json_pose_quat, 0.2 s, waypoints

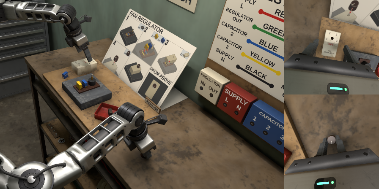R 612 -346 28, 38 1 -93, 4 -100 0, 27. L 611 192 102, 36 6 -93, 14 -99 -1, 82. Camera 236 -784 707, 47 63 -61, 85 -51 13
{"right": {"position": [0.612, -0.346, 0.028], "rotation": [0.003, -0.981, -0.020, -0.194], "gripper": 0.027}, "left": {"position": [0.611, 0.192, 0.102], "rotation": [0.016, -0.981, -0.068, -0.182], "gripper": 0.082}}

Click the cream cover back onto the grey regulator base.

{"right": {"gripper": 0.017}, "left": {"position": [0.610, 0.191, 0.087]}}
